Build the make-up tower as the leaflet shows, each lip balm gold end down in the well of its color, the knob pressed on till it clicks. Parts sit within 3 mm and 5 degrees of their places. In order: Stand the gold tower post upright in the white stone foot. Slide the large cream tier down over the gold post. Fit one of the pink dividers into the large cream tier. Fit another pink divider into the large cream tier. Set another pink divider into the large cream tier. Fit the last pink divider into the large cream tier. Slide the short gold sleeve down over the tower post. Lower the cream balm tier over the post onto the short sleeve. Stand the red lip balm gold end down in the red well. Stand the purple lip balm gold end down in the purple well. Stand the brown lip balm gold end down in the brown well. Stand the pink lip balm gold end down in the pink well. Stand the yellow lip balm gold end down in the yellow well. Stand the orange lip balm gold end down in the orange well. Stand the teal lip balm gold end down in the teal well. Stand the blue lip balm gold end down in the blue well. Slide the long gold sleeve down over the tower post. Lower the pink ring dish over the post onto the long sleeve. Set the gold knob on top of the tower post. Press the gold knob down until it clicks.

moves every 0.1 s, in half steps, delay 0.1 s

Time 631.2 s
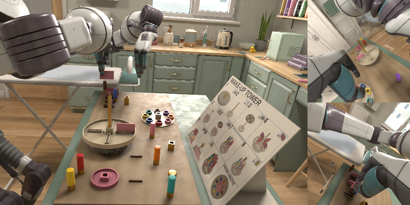C523 R445577520499600507494493600000t522548653i525568655m509555579e439529377 L493572502500600500508500600020t521470653i523414655m509446592e444563613

R467442408500468502500t502510497m500501499e479538434
R465450400500464502500e475536434
R463456398498464502500e474538438
R465458398498464502500e474534446
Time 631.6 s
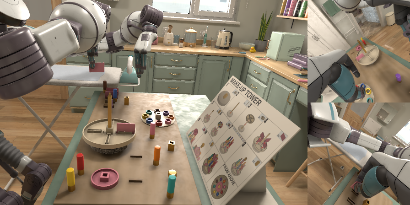C523 R437566499498600508469492595000t522548653i525568655m509556578e434537362 L493572502500600500508500600020t521470653i523414655m509446592e444563613

R471460394498462502500e472534446
R481460392498460502500e474530454
R495466390498458504500e480530464
R511470388498456504500e484530472
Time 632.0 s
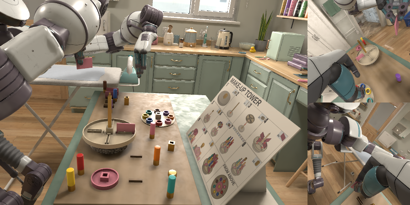C523 R433558479497600508446492584000t522548653i525568655m509556578e429542353 L493572502500600500508500600020t521470653i523414655m509446592e444563613

R531478390498454502500e492532482
R547484392496456502500e498522492
R559490400496456502500e506520502
R569494409496458502500e512516510
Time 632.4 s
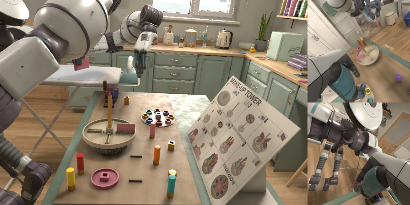C523 R442553452494600507420491559000t522548653i525568655m509556578e426550347 L493572502500600500508500600020t521470653i523414655m509446592e444563613

R565498424496466500500e512510512
R554502442496474500500e514506516
R548502450496476500500e504484508
R546506452496476500500e480428494 Le500500500
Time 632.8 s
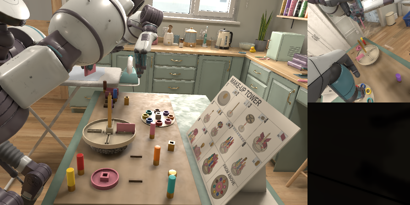C523 R453552440492600505410491542000t522548653i525568655m509556578e428552349 L493572502500600500508500600020t521470653i523414655m509446592e444563613

R546510452498478500500e462382490
R544510452498480498500e452360498
R544518452498480498500e452366510
R546536450500480498500e466394520
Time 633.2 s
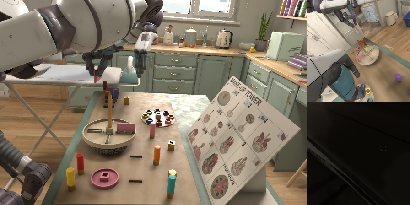C523 R463555428491600503404490524000t522548653i525568655m509556578e419525349 L493572502500600500508500600020t521470653i523414655m509446592e444563613

R544558452500480498500e482434520
R534574462498484498500t503509497e500484510
R522578474498490498500e510520498
R512578486e512534492
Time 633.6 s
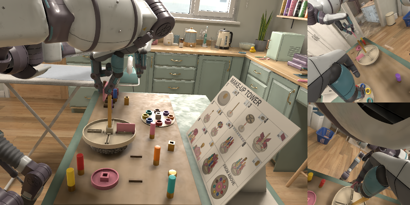C523 R471569420490600503401490513000t522548653i525568655m509556578e418519351 L493572502500600500508500600020t521470653i523414655m509446592e444563613

R504574494e508528492
R500570500498500498500
R500570502
R500570500e508528494
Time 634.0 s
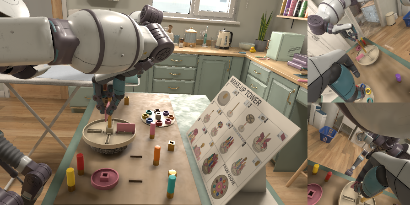C523 R471583420491600502401491513000t522548653i525568655m509556578e419524349 L493572502500600500508500600020t521470653i523414655m509446592e444563613

R500568498e506526494
R500556500e506522496
R500544500
R500528500
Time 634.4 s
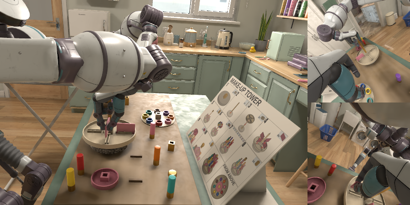C523 R471598420491600502401491513000t522548653i525568655m509556578e421532348 L493572502500600500508500600020t521470653i523414655m509446592e444563613

R500518500
R500508500
hold
hold
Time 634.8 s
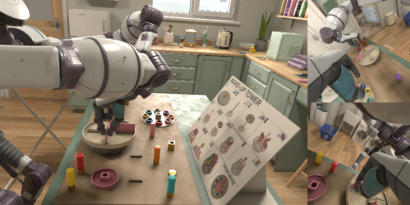C523 R471600419491600502401491513000t522548653i525568655m509556578e422533348 L493572502500600500508500600020t521470653i523414655m509446592e444563613

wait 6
R500500500500498500500
R500504502500496500500
R500508502500496500500
R500510500
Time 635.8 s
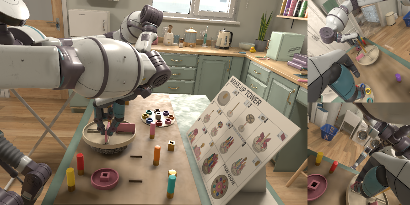C523 R471601420491600502401491511000t522548653i525568655m509556578e422534348 L493572502500600500508500600020t521470653i523414655m509446592e444563613

R500512500
R498512500
R500508500
hold
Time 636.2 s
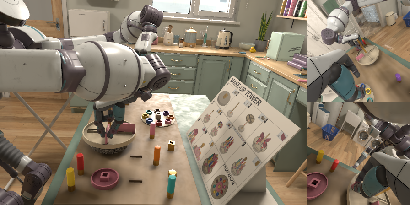C523 R471603420491600502401491510000t522548653i525568655m509556578e423535348 L493572502500600500508500600020t521470653i523414655m509446592e444563613

R500500500
hold
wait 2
R500506502t501505499i500495499
R498510502t500499500i500499500e498496500
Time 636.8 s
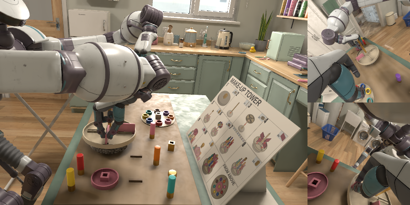C523 R471604420491600502401491510000t522548653i525569655m509556578e423535348 L493572502500600500508500600020t521470653i523414655m509446592e444563613

R498508502i500501500
R500502500500500498500
Rt500500499i500501500
Rt500499500i500501500
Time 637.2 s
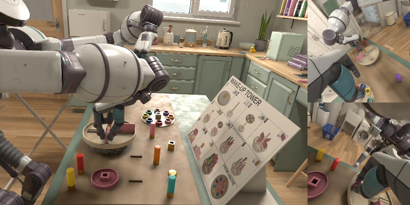C523 R471605420492600502401492510000t522546653i525570655m509556578e422535348 L493572502500600500508500600020t521470653i523414655m509446592e444563613

Rt500495500i499505500m500500501
Rt500491500i499509499m500500502
Rt500493500i499507500m500498509
Rm500498510
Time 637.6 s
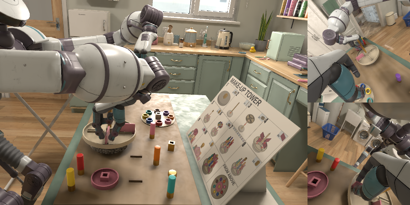C523 R471605420492600502401492510005t522540653i524576654m509556580e422535348 L493572502500600500508500600020t521470653i523414655m509446592e444563613

Rm500499506
Rm500500503
R500496500m500500503 L502500504
R500476500 L508494522
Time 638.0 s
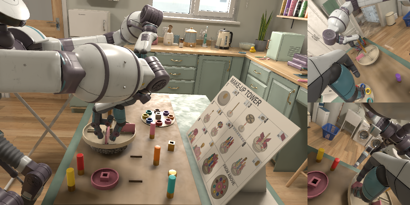C523 R471604420492600502401492510008t522538653i524578655m509554589e422535348 L493572502500600500508500600020t521470653i523414655m509446592e444563614

R500454500m500500503 L518486546
R500434502m500500503e492470504 L525478566
R500424502e490458508 L527480576
R500412502e490460508 L522494562
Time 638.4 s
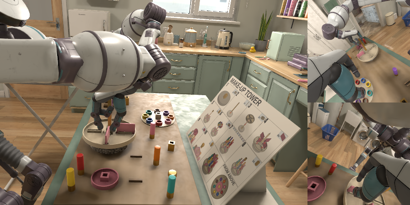C523 R471593420492600502401492510008t522538653i524578655m509554592e421531348 L497569513500600500508500600020t521470653i523414655m509446592e441563616

R500406502e490460510 L516508540
R500402508500504502500e490456514 L508510518
R496404524500510502500e492452520 L502504504
R490418554500518500500e498454526
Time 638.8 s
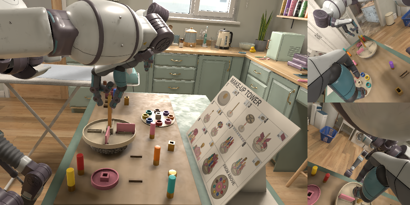C523 R471570422492600502401492514008t522538653i524578655m509554593e418519351 L500570521500600500508500600020t521470653i523414655m509446592e438563620

R483440584500528500500e508478524
R481470606498536500500e526522516
R481492616500540502500e536550510
R481502620502544502500e540558512
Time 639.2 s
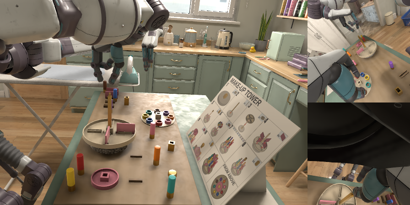C523 R467561441493600502406493534008t522538653i524578655m509554593e421518355 L500569521500600500508500600020t521470653i523414655m509446592e438563619

R479504620502544500500e540562514
R477510622502544500500e540558520
R475516622502544500500e534546522
R477524620502542500500e526522526
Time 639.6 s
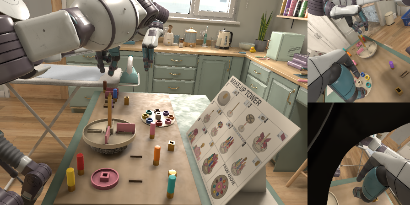C523 R462563470494600503425494565008t522538653i524578655m509554593e431531361 L500569521500600500508500600020t521470653i523414655m509446592e438563619

R479532618502542500500e518496530
R479540616504542500500e514486530
R477548614504542500500e514486532
R479556610502540498500e514482536
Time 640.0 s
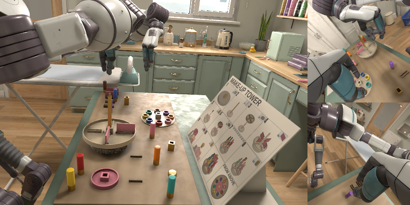C523 R457571495495600504448494585008t522538653i524578655m509554593e435528369 L500569521500600500508500600020t521470653i523414655m509446592e438563619

R481562606502538498500e516480544
R481566604504538498500e514472550
R481570604504536498500
R479568602502536498500e519478568
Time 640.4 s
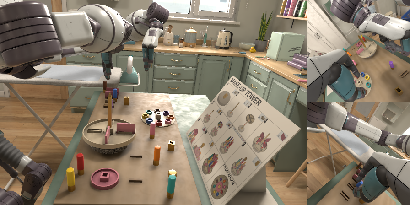C523 R453583515496600505471494595008t522538653i524578655m509554593e437523378 L500570521500600500508500600020t521470653i523414655m509446592e438563619

R479568602502536498500e517474578
R481566600502536498500e517478586
R483564594502534498500e521496582
R485558568502524498500e522514562
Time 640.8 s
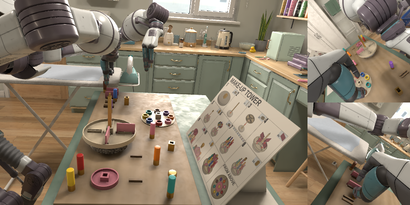C523 R449599539498600505500495600008t522538653i524578655m509554593e443518400 L500570521500600500508500600020t521470653i523414655m509446592e438563619

R490548540502514498500e518522538
R496530516e510516516
R498512504502502498500e502502504
Re500500498
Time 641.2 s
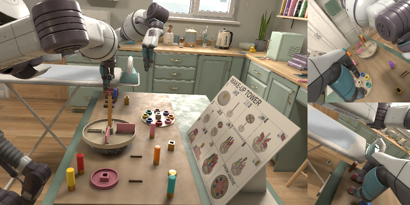C523 R448605544499600506506494600008t522538653i524578655m509554593e445521405 L500570521500600500508500600020t521470653i523414655m509446592e438563619

hold
hold
hold
R502520502
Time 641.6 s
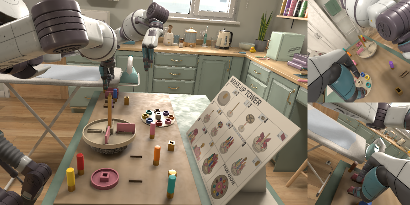C523 R448605545499600506506494600008t522538653i524578655m509554593e445521405 L500570521500600500508500600020t521470653i523414655m509446592e438563619

R502540502502502500500t499501500i500498500
R502546502t499504500i500495500e504506510
R502540500i500495500e504506510
R500524500t500504500i501494500
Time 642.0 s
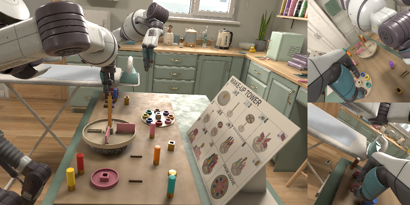C523 R448614545499600507507493600003t521541653i524574655m509554593e447523407 L500570521500600500508500600020t521470653i523414655m509446592e438563619

R500508500t500504500i501494500
Ri501494500
Rt500503500i501494500
R500500500t500504500
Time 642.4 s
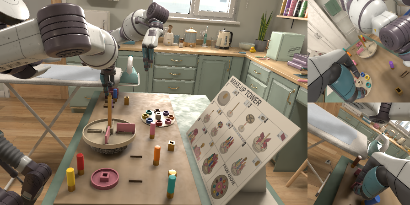C523 R448615545499600507507493600000t521544653i525568656m509554593e447524407 L500570521500600500508500600020t521470653i523414655m509446592e438563619

Rt500499500i500498499
Rt500503499i500495498m500500499
Rt501507498i501491497m500500496
Rt501511497i502489497
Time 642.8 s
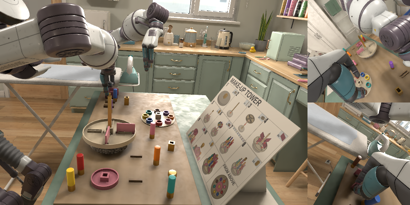C523 R448615545499600507507493600000t521545653i525566655m509554592e447524407 L500570521500600500508500600020t521470653i523414655m509446592e438563619

R500498500m500500496
R500484500t501511497i502489496m500500496
R500470500m500500496
R500466500m500500496
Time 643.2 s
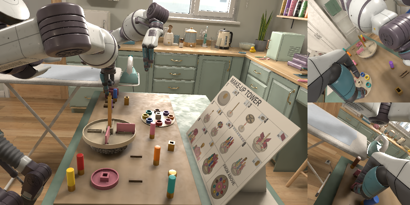C523 R448612545499600507507493600000t521545653i525565655m509554586e447523406 L500570521500600500508500600020t521470653i523414655m509446592e438563619

R500470500m500500496
R500480500e494486496
Rm500500496e496490500
hold
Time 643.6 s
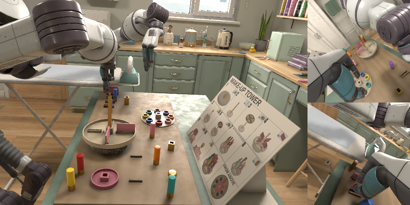C523 R448607545499600507507493600000t521546653i525566655m509554582e446521406 L500570521500600500508500600020t521470653i523414655m509446592e438563619

hold
Rt502510497m500501498
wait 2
R500474500
R502444498500498498500
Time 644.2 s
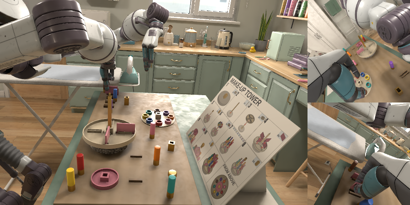C523 R448607545499600507507493600000t521546653i525566655m509555579e445521405 L500570521500600500508500600020t521470653i523414655m509446592e438563619

R502422488500494498500e490490474
R504416476500490500500e492502462
R510422452500480502500e498530442
R515438428500468502500e505560430
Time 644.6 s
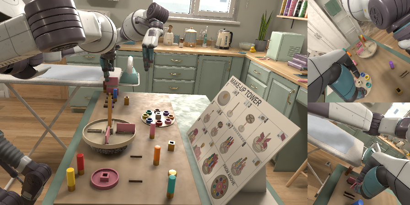C523 R449590541500600507501493600000t521546653i525566655m509555579e444522397 L500569521500600500508500600020t521470653i523414655m509446592e438563619

R521464408500458502500e509588426
R525490396500454502500e507598428
R525508390500450502500e502596438
R525516388498450502500e496582446
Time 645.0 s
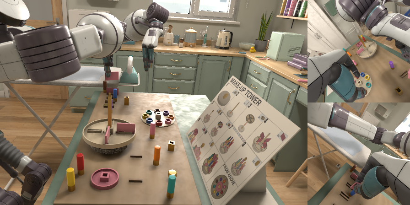C523 R454583521498600508471492595000t521546653i525566655m509555579e444541380 L500569521500600500508500600020t521470653i523414655m509446592e438563619

R525520388498450502500e494568458
R525518390498450500500e492552466
R525520390496448500500e492544472
R525520388496448502500e492538476
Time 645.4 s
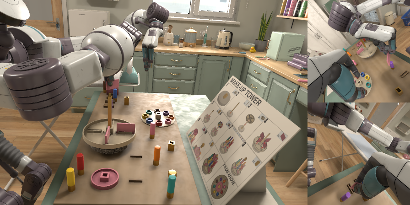C523 R459587497496600507438492578000t521546653i525566655m509555579e442554371 L500570521500600500508500600020t521470653i523414655m509446592e438563619

R525520388496450502500e492528480
R525520388496450500500e490518480
R525518388496450500500e492514484
R523518390496450500500e492514484
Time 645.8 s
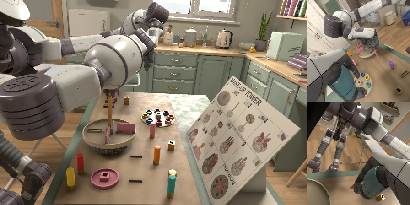C523 R464590475495600505416493553000t521546653i525566655m509555579e440559366 L500569521500600500508500600020t521470653i523414655m509446592e438563619

R523518398496452500500e488504480
R521518410496458500500e488472484
R512524440496472500500e488458486
R506528472496486500500e494462496
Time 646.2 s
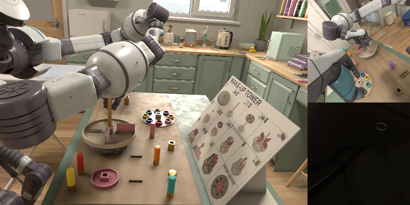C523 R469595451494600503402493519000t521546653i525566655m509555579e436556360 L500570521500600500508500600020t521470653i523414655m509446592e438563619

R502528490e498482500
R502520498e498498498
R500512500e502504502
R500504500
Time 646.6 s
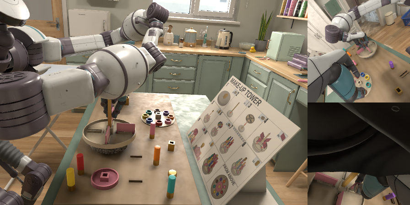C523 R470599449494600501401493516000t521546653i525566655m509555579e436555360 L500570521500600500508500600020t521470653i523414655m509446592e438563619

hold
hold
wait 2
Rt503511497i501490497m500501500
hold
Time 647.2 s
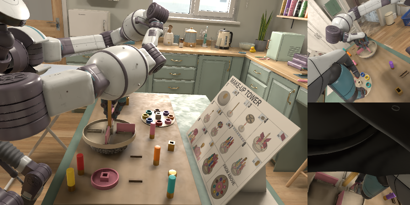C523 R470600449494600501401494516000t521546653i525566655m509555579e436555360 L500570521500600500508500600020t521470653i523414655m509446592e438563619

hold
hold
R498502502500498500500
hold
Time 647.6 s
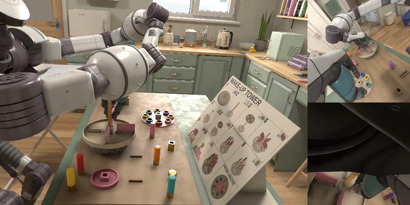C523 R470600449494600501401494516000t521546653i525566655m509556579e436555360 L500570521500600500508500600020t521470653i523414655m509446592e438563619

R500506502
R500510500
R500514500
R500512500
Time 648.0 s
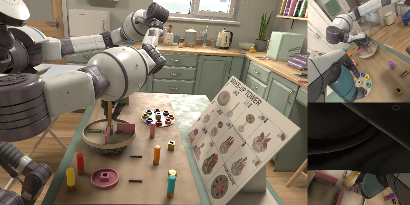C523 R469601449494600501401494515000t521546653i525566655m509556579e436556360 L500570521500600500508500600020t521470653i523414655m509446592e438563619

R500508500
hold
hold
hold
